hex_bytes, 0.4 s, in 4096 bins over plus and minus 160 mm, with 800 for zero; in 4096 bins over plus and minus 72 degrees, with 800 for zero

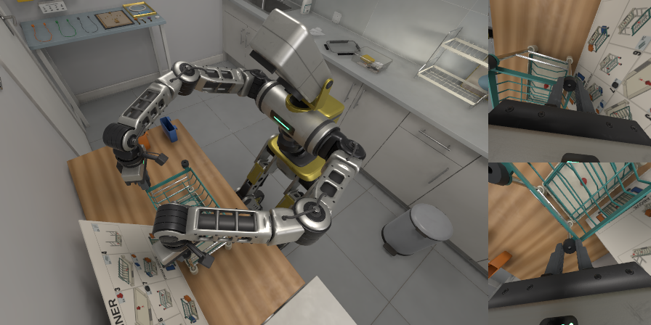R -274 633 386, 1 100 0, 16 0 -99, 23. L -112 634 171, 0 100 0, -76 0 -65, 23. Base. Camera 852, 5 79 60, 100 -7 0

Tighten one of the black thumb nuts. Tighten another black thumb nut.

8008008007FD802A7AFFF8007FB8017FF800A85FFB800800800
